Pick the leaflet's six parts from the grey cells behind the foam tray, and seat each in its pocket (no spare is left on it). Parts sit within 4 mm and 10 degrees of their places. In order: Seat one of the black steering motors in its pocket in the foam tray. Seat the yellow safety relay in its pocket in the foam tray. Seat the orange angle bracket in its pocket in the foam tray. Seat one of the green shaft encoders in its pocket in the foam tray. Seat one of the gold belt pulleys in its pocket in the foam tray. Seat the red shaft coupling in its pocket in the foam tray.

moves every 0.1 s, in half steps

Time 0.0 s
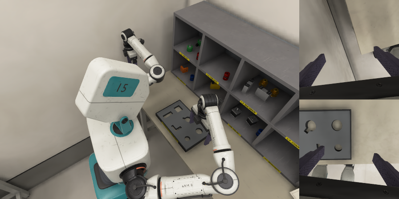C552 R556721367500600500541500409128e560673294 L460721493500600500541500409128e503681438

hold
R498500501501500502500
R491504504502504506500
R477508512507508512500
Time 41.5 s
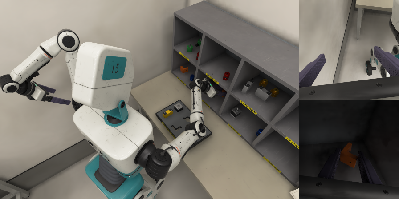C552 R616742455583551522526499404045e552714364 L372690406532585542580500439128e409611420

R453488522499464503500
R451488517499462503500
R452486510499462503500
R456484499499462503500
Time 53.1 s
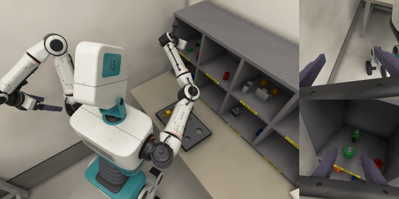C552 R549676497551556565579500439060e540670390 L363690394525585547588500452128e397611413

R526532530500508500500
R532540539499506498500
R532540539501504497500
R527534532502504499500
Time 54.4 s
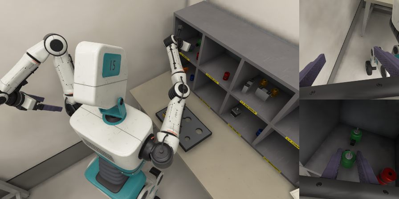C552 R559687508555556562575500434037e529672395 L363690394525585547588500452128e397611413

hold
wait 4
R500494500
R498490501500498500500
R493490499500492500500
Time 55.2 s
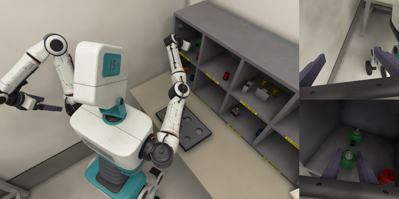C552 R558686508554556563576500435037e529671395 L363690394525585547588500452128e397611413

R488492497498488501500
R483486490497480503500e546500485
R475474482497474503500
R474472470496468502500
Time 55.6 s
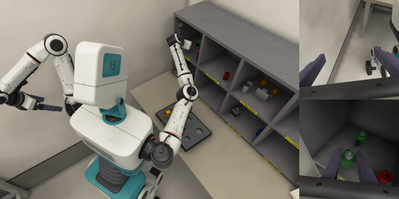C552 R554682505542558570586500449037e539672391 L363690394525585547588500452128e397611413

R471476458496464502500
R475484448496462502500
R483492440496462502500
R491504434496464502500
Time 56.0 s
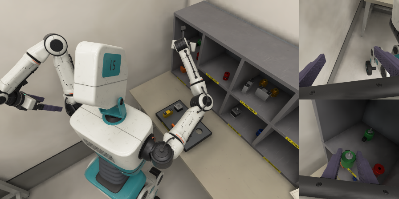C552 R549679493520560578597500475037e555677382 L363690394525585547588500452128e397611413

R497514427498464501500
R502524425500462500500
R507532425500462500500e563544425
R508538427501462502500
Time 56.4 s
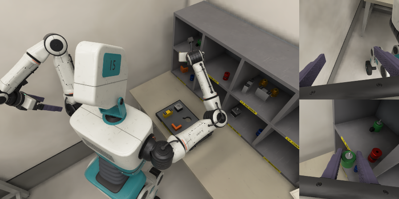C552 R549685477498559581600499503037e570687367 L363690394525585547588500452128e397611413

R508544427501462502500
R507550425500462500500
R505554426500462500500
R501556426501462502500
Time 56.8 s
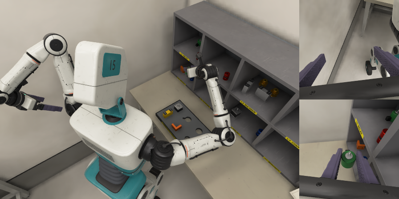C552 R550696460475559577595499531037e578697349 L363690394525585547588500452128e397611413

R500558424501462502500
R498558425501462502500
R496558425501462502500
R497560423500462500500
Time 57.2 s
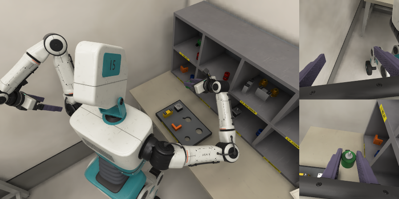C552 R549709443453558567582500557037e580705334 L363690394525585547588500452128e397611413

R497562423500462500500
R497564423500462500500
R500564424498462501500
R500564424499462503500
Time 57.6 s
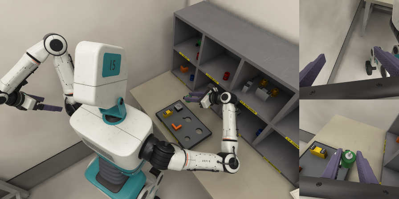C552 R548723426436557551562500578037e579711323 L363690394525585547588500452128e397611413

R501566426501464502500
R502566429501464502500
R504564433500464500500
R503554446500470500500
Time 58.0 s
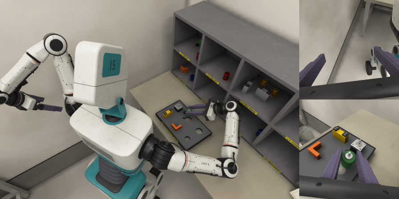C552 R548737411424556533539499592037e578714319 L363690394525585547588500452128e397611413

R502538460498480501500e499504498
R501520478498490501500e502498499
R502504495500496500500
R500500500
